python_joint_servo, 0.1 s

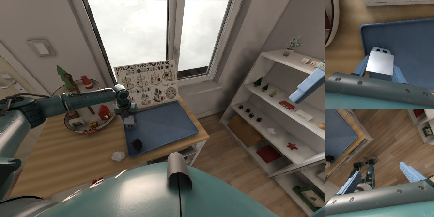R joints 130 73 -94 115 -63 115 -132, 328 -332 424, 0 0 -100, 0 -100 0, 110. L joints 70 45 -90 87 76 -75 53, 495 248 58, 1 0 -100, 16 -99 0, 55. Torso joints 470. Base. Head 6 46. Camera 110 8 579, 69 7 -72, 11 -99 0
right.servo_j([2.274, 1.270, -1.644, 2.008, -1.099, 2.011, -2.303])
right.gripper.move(0.110)
left.servo_j([1.227, 0.782, -1.571, 1.512, 1.335, -1.310, 0.917])
left.gripper.move(0.055)
torso.move(0.470)
base.move(0.000, 0.000, 0.000)
head.move(0.105, 0.800)

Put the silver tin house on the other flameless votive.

left.servo_j([1.233, 0.786, -1.568, 1.519, 1.338, -1.318, 0.919])
left.gripper.move(0.045)
head.move(0.105, 0.797)
